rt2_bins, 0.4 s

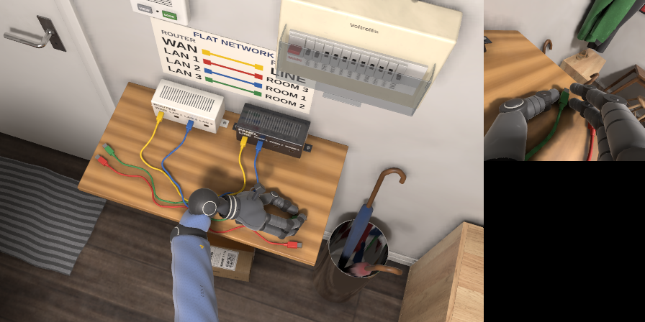R 498 -898 26, 5 -87 -49, -90 -26 36, 18, tips 0 -21 176, 15 19 178, -15 20 178. Base. Camera 35 -766 1432, 40 0 -91, 0 -100 0

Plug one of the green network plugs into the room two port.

0 127 128 125 128 128 128 225 128 127 128 128 128 128 128 128 128 128 128 128
